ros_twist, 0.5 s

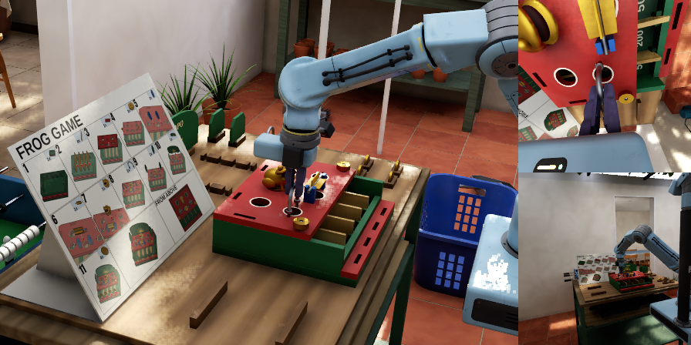R 498 270 141, 1 -2 -100, -100 0 -1, 6. Camera 147 1438 730, 31 -85 -42, -93 -36 5

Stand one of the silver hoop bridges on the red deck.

twist: {linear: {x: 0.001, y: -0.001, z: -0.017}, angular: {x: 0.00, y: 0.00, z: 0.00}}
gripper: {position: 0.000}
